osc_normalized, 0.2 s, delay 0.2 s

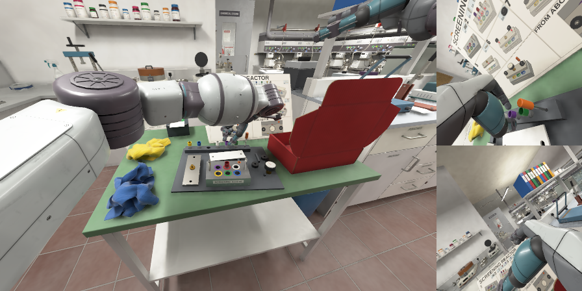R 650 -363 452, 78 57 -26, 62 -75 24, 119, tips 21 -14 152, 30 130 154, 6 130 155. L 824 -169 65, -6 42 -90, -96 -28 -6, 12, tips 21 -36 153, 23 -81 155, 9 -54 92. Camera 265 -17 403, 83 -16 -54, -19 -98 0

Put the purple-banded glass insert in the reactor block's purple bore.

[0.000, 0.000, 0.000, 0.000, 0.000, 0.000, -1.00, 0.000, 0.000, 0.000, 0.000, 0.000, 0.000, 0.000, 0.000, 0.000, 0.000, 0.000, 0.000, 0.000, 0.000, 0.000, 0.82, 0.000, -0.007, 0.000, 0.002, 0.006, 0.000, 0.000, 0.000, 0.000]
